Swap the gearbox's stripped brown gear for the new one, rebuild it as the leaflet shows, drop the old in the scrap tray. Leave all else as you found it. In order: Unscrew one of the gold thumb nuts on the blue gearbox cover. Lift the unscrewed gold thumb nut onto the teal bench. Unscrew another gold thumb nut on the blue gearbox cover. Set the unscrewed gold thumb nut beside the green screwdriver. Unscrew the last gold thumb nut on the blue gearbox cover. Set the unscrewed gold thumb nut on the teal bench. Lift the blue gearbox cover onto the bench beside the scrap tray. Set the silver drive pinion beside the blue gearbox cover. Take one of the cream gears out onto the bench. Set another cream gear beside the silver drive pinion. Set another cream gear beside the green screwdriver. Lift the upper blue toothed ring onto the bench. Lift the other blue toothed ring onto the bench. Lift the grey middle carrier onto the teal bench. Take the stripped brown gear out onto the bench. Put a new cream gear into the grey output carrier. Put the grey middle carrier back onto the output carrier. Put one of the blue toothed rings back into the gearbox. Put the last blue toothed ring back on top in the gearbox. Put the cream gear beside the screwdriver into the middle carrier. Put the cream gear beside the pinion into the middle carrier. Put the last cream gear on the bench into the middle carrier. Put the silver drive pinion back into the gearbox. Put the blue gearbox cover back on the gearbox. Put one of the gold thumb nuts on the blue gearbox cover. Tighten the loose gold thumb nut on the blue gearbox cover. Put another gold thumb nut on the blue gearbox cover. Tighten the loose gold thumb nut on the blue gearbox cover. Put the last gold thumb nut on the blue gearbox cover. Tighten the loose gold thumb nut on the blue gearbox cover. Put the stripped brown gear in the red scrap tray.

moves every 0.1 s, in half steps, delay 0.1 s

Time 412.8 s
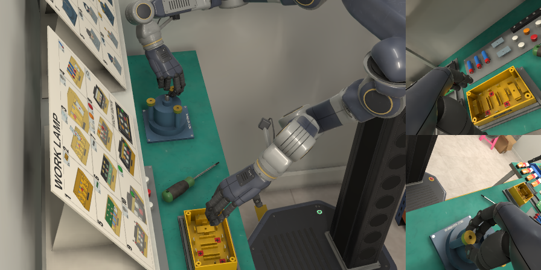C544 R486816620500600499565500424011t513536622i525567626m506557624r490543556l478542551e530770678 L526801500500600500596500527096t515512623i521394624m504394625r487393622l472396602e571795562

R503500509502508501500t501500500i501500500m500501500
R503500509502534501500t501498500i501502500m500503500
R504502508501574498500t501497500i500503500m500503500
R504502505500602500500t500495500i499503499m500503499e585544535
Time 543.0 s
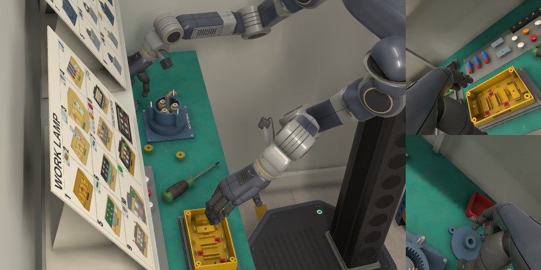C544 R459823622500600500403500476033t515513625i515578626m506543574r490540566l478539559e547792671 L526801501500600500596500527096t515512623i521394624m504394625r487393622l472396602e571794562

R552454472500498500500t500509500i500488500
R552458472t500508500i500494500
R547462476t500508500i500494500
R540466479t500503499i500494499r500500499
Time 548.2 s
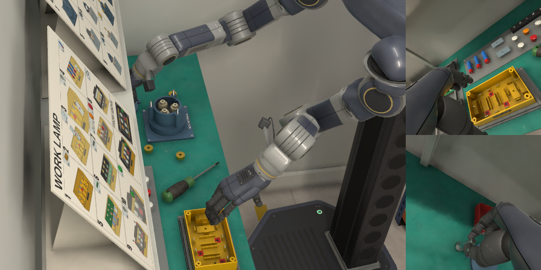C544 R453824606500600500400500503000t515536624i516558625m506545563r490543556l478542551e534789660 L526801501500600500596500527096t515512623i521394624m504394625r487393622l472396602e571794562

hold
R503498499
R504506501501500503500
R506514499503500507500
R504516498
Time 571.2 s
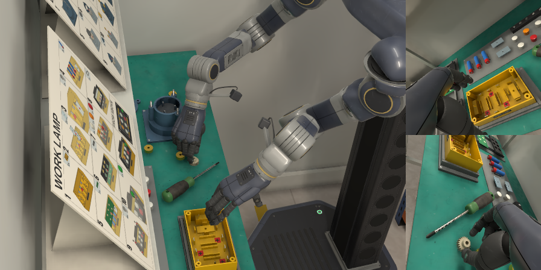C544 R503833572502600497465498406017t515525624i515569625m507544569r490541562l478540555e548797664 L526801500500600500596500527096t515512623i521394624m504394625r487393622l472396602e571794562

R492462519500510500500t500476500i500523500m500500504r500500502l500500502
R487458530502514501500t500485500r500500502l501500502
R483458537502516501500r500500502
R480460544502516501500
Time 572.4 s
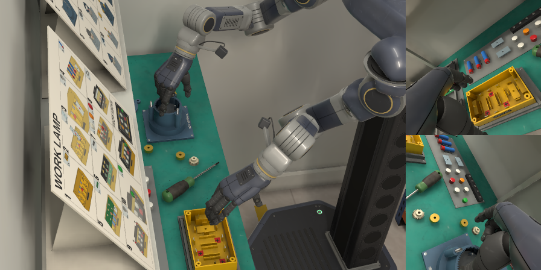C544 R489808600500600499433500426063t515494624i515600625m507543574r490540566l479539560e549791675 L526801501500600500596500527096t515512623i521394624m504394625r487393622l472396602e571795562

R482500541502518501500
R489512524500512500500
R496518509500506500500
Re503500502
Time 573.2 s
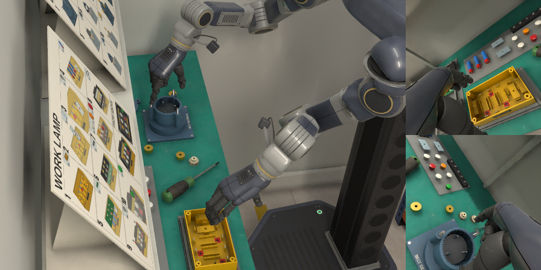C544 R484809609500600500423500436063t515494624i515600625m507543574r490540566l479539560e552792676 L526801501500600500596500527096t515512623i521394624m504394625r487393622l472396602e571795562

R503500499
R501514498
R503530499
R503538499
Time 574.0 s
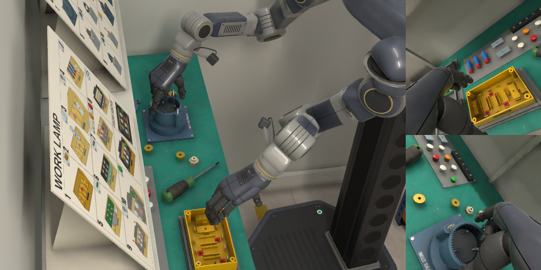C544 R484820609500600500423500436063t515494624i515600625m507543574r490540566l479539560e558796674 L526801501500600500596500527096t515512623i521394624m504394625r487393622l472396602e571795562

hold
hold
R501498498
Rt500504500i500496500
Rt500505500i500495500
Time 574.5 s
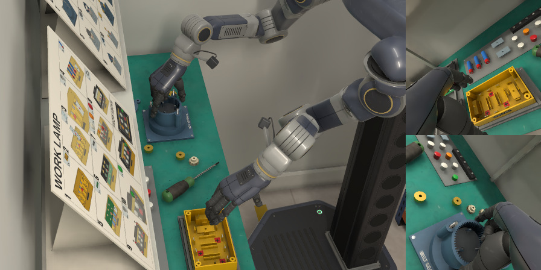C544 R484822609500600500423500436062t515494625i515600625m507543574r490540566l479539560e560797673 L526801501500600500596500527096t515512623i521394624m504394625r487393622l472396602e571795562

hold
Rt500504500i500496500
Rt500504500i500496500
Rt500504500i500496500
Rt500502500i500498500
Rt500509501i500491501m500500498r500501498l500500498
Rt500517501i501484501m500500497r500500497l500500497
Rt500520500i501481500m500500497
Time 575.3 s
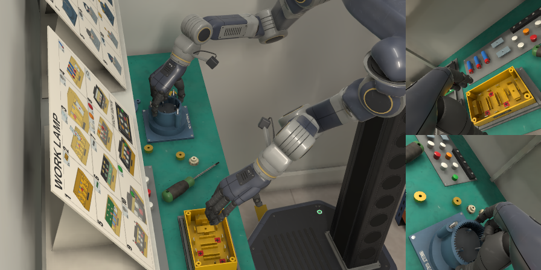C544 R484822609500600500423500436052t515501624i515592625m507543574r490540566l479539560e560797673 L526801501500600500596500527096t515512623i521394624m504394625r487393622l472396602e571795562

R503496499t501520500i501481500m500500497r500500497l501500497
R503482499m500500497r500500497
R503466499m500500497l501501498
R503452499m500500497r500500497l500500498e471478514
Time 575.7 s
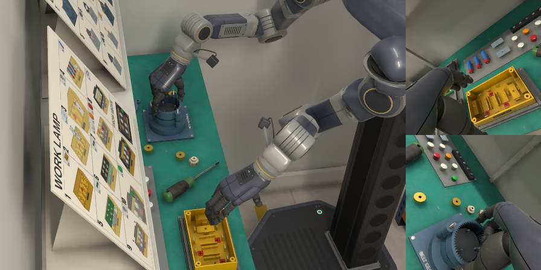C544 R484820609500600500424500436050t515502625i515591626m507543569r490540561l479539556e559797673 L526801501500600500596500527096t515512623i521394624m504394625r487393622l472396602e571795562

R503444499e467474517
R501444498m500500497r500501497l500500498
R501452498
R502466501m500500497r500501498l500501498
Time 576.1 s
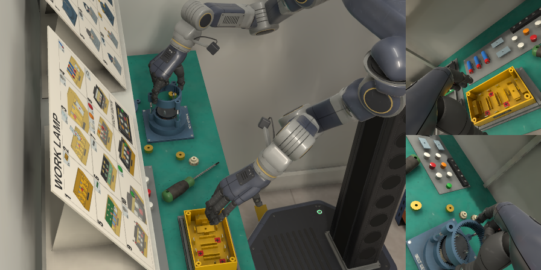C544 R484810609500600500423500436050t515502625i515591626m507544567r490540559l479539554e553792676 L526801501500600500596500527096t515512623i521394624m504394625r487393622l472396602e571795562

R499478509
R493488524
R485496541t500519500m500501499r499501499l500501499
R482500548
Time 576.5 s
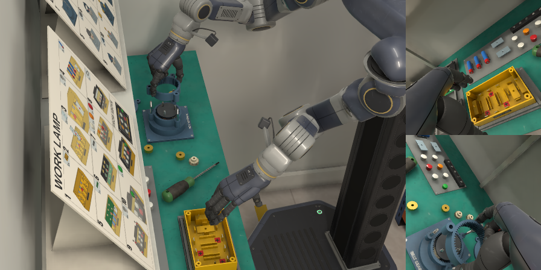C544 R483805613500600500424500436050t515502625i515591626m507544564r490541557l478540552e551790678 L526801501500600500596500527096t515512623i521394624m504394625r487393622l472396602e571795562

R483504551
R482508553r500502499e513492516
R478510558e512490518
R473516573e513492516
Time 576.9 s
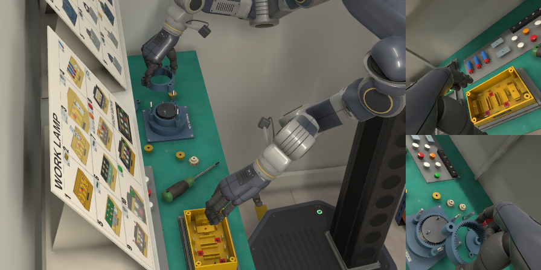C544 R478807624500600500424500436051t515502625i515591626m507544563r490542556l478541551e555789681 L526801501500600500596500527096t515512623i521394624m504394625r487393622l472396602e571795562

R467524586e513492513
R468540584e514498507
R474556572e513504499
R483570547e514514490
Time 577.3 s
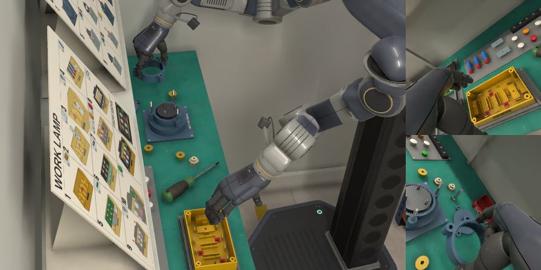C544 R471815642500600500424500436051t515502625i515591626m507544563r490543556l478541551e558788683 L526801501500600500596500527096t515512623i521394624m504394625r487393622l472396602e571794562

R493574524e513520484
R499562509e510518485
R502540501
R504516498
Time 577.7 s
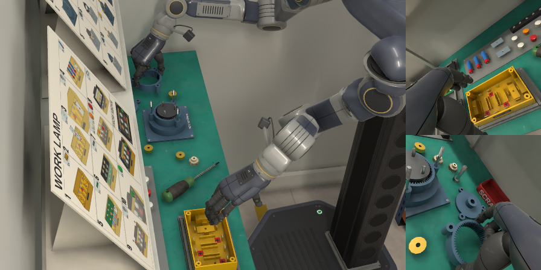C544 R468830648500600500424500436051t515502625i515591626m507544563r490543556l478541551e561791681 L526801501500600500596500527096t515512623i521394624m504394625r487393622l472396602e571795562

R504502498
hold
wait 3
R501494498
hold
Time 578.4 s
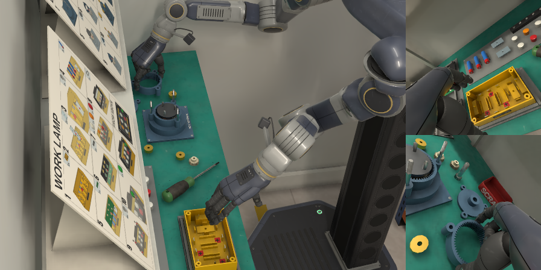C544 R469832647500600500423500436051t515502625i515591626m507544563r490543556l478541551e562792680 L526801501500600500596500527096t515512623i521394624m504394625r487393622l472396602e571795562

hold
hold
R504504498
R504514498
R504516498
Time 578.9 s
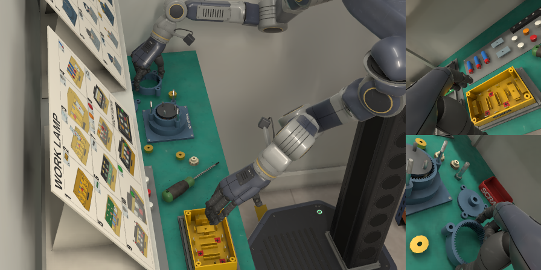C544 R469833647500600500423500436051t515502625i515591626m507544563r490543556l478541551e562793680 L526801501500600500596500527096t515512623i521394624m504394625r487393622l472396602e571795562

R503512499
hold
hold
hold
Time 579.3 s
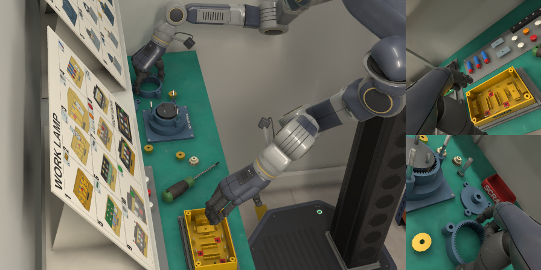C544 R469835647500600500423500436051t515502625i515591626m507544563r490543556l478541551e562794679 L526801501500600500596500527096t515512623i521394624m504394625r487393622l472396602e571795562

R501498498500502500500t501510501i500490501
Rt499500500i500499500
R503496499t500499500i500501500
R503492499t500498500i500503500
R503482499500498500500t500497500i500504500
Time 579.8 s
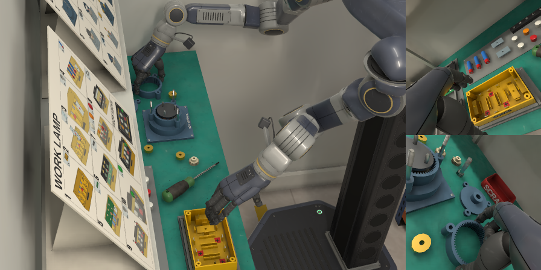C544 R469835647500600500423500436053t515500625i515593626m507544563r490543556l478541551e562794678 L526801501500600500596500527096t515512623i521394624m504394625r487393622l472396602e571795562

R504474498t500494500i500506500m500499503r500499502l500499502
R503476495m500500506r500496503l501497503
R504478493m500498507r500499505l501498505
R508472481m500500506r500499503
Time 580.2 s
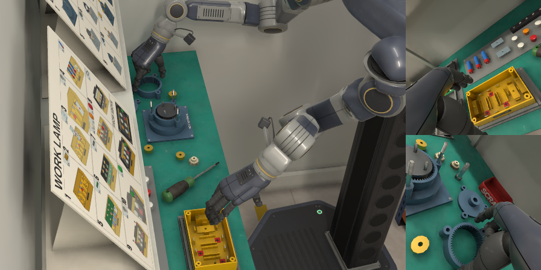C544 R469831647500600500424500436062t515495625i515599626m507544566r490542557l478540553e562793679 L526801501500600500596500527096t515512623i521394624m504394625r487393622l472396602e571795562

R514466468m500500505r500501505
R518466459r500499505l500500502e498496503
R520468456m500500503r500499505
R521470454r500500502l500500502
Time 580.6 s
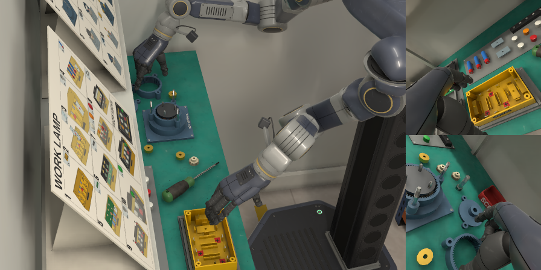C544 R471825641500600500423500436063t515494625i515600626m507543573r490541563l479539556e561792680 L526801501500600500596500527096t515512623i521394624m504394625r487393622l472396602e571794562

R523468448r500500501
R526462436l501500502
R530456426
R529458431
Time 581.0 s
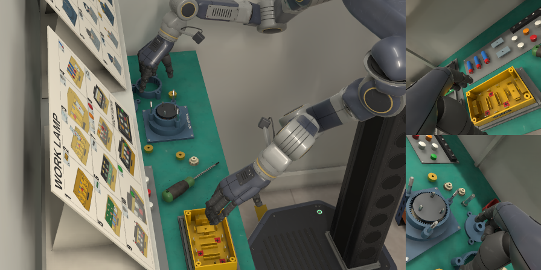C544 R476818630500600500423500436063t515494625i515600626m507543574r490540566l478539559e560793679 L526801501500600500596500527096t515512623i521394624m504394625r487393622l472396602e571794562

R527464438e473492497
R523470443e472490498
R523476448
R519490457
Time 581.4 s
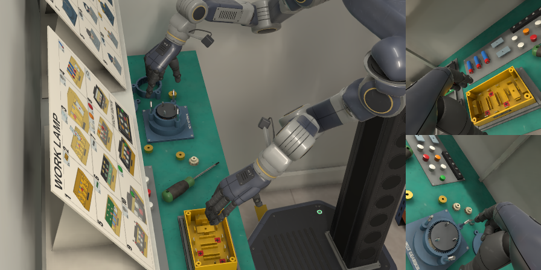C544 R481810616500600500423500436063t515494625i515600626m507543574r490540566l479539559e555792677 L526801501500600500596500527096t515512623i521394624m504394625r487393622l472396602e571794562

R514502468
R509504482
hold
hold
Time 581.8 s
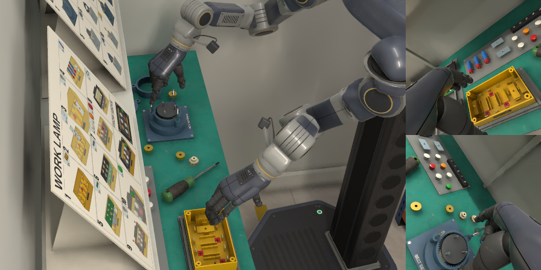C544 R484809609500600500423500436063t515494625i515600626m507543574r490540566l479539559e553792675 L526801501500600500596500527096t515512623i521394624m504394625r487393622l472396602e571794562

hold
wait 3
R502500501
hold
hold
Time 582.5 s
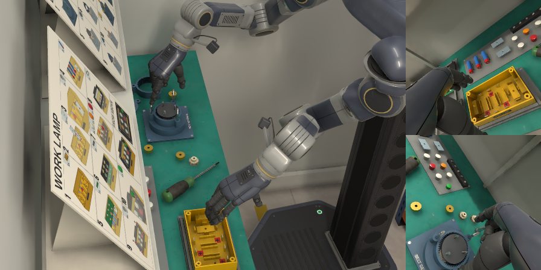C544 R484809609500600500424500436063t515494625i515600626m507543574r490540566l479539559e553792675 L526801501500600500596500527096t515512623i521394624m504394625r487393622l472396602e571794562

hold
R501516498
R501536498
R503544499
R503542499
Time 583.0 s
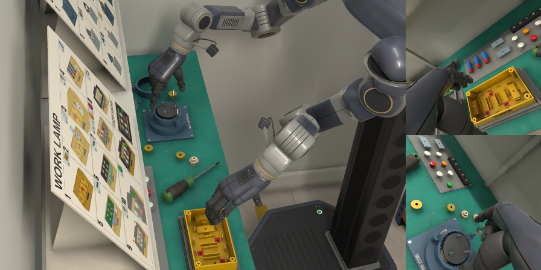C544 R484814609500600500424500436063t515494625i515600626m507543574r490540566l479539559e555794674 L526801501500600500596500527096t515512623i521394624m504394625r487393622l472396602e571794562

R503542499
R503540499e519512493
R503538499500502500500e516510494
R503534499
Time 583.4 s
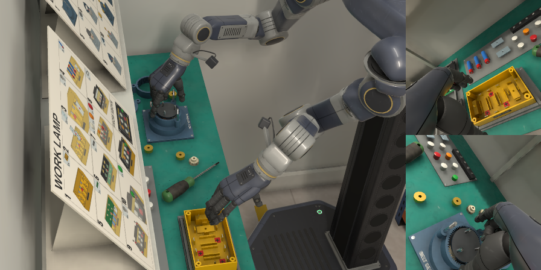C544 R484822609500600500424500436063t515494625i515600626m507543574r490540566l479539559e560798672 L526801501500600500596500527096t515512623i521394624m504394625r487393622l472396602e571795562

R503520499
hold
hold
hold
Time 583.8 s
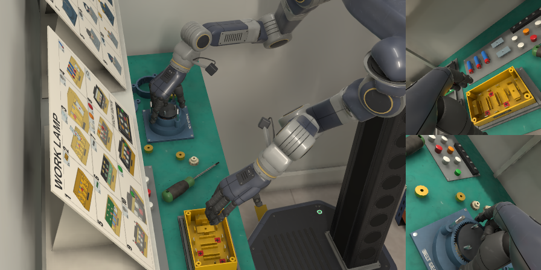C544 R484828609500600500423500436063t515494625i515600626m507543574r490540566l479539559e563799671 L526801501500600500596500527096t515512623i521394624m504394625r487393622l472396602e571795562

Rt500504500i500496500
hold
Ri500496500
Rt500503500i500497500
Rt500503500i500496500
Rt500503500
Rt500503500i500502500
Rt500499500i499500500
Rt500506501i500492501m500500499r500500499l500500499
Rt501514501i501484501m500500497r500500497l500500498
Rt501519500i502480500l501500497
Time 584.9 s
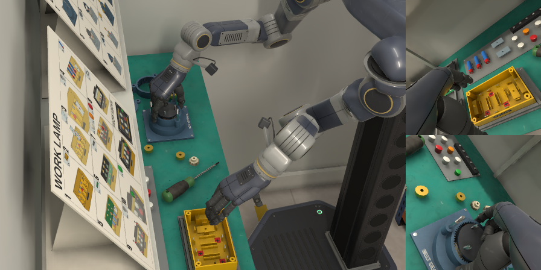C544 R484828609500600500423500436053t515500625i515593626m507543574r490540566l479539559e563799671 L526801501500600500596500527096t515512623i521394624m504394625r487393622l472396602e571795562

Ri501481500m500500497r500500497
R503490499t500518500m500500497r500500497l501501497
R503476499m500500497r500500497
R501460498m500500497r500500497l500500498
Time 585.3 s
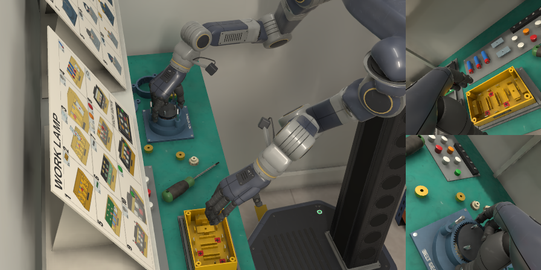C544 R484827609500600500423500436050t516502625i515591626m507543570r490540562l479539556e563799671 L526801501500600500596500527096t515512623i521394624m504394625r487393622l472396602e571795562

R501450498m500500497r500500497l500500498
R504444498
R503444499t501518500m500500497r500501497l500501498
R503446499
